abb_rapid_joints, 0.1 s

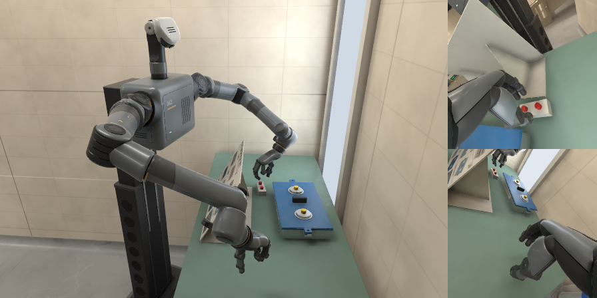R joints 60 82 -81 91 133 -45 -70, 546 -345 139, 0 1 -100, 39 92 1, 58, tips 16 9 123, 27 83 125, 6 84 124, -13 40 66. L joints 31 70 -51 102 113 -81 -105, 401 270 83, -4 -7 -100, 66 74 -8, 41, tips 17 -18 123, 26 -75 125, 6 -75 125, -13 -40 67. Torso joints 800. Base. Camera 759 -1022 810, -36 84 -40, 92 39 -1
T_ROB_R: MoveAbsJ [59.7,82.2,-80.6,90.7,132.8,-44.7,-69.8], vmax, fine, tool0;
T_ROB_R: g_MoveTo 57.7;
T_ROB_R: Set_thumb [16.4,9.3,123.3];
T_ROB_R: Set_index [26.9,83.4,124.5];
T_ROB_R: Set_middle [5.6,83.6,124.3];
T_ROB_R: Set_ring [-13.1,40.1,66.3];
T_ROB_L: MoveAbsJ [31.2,70.5,-51.4,102.3,112.6,-80.8,-105.1], vmax, fine, tool0;
T_ROB_L: g_MoveTo 40.6;
T_ROB_L: Set_thumb [17.0,-18.2,123.3];
T_ROB_L: Set_index [26.1,-75.3,124.9];
T_ROB_L: Set_middle [5.6,-75.3,124.8];
T_ROB_L: Set_ring [-13.1,-40.0,66.7];
Set_torso [800.1];
Set_base [0.0,0.0,0.0];

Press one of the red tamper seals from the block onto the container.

T_ROB_R: MoveAbsJ [59.7,82.2,-80.6,90.6,132.8,-44.7,-69.8], vmax, fine, tool0;
T_ROB_R: g_MoveTo 57.6;
T_ROB_R: Set_thumb [16.3,9.4,123.4];
T_ROB_R: Set_index [26.7,83.6,124.5];
T_ROB_R: Set_middle [5.6,83.4,124.2];
T_ROB_R: Set_ring [-13.1,40.1,66.4];
T_ROB_L: MoveAbsJ [29.4,71.0,-51.8,102.1,111.9,-80.1,-107.5], vmax, fine, tool0;
T_ROB_L: g_MoveTo 40.9;
T_ROB_L: Set_thumb [17.1,-17.8,123.3];
T_ROB_L: Set_index [25.8,-75.4,124.8];
T_ROB_L: Set_middle [5.6,-75.3,124.7];
T_ROB_L: Set_ring [-13.3,-39.8,66.1];
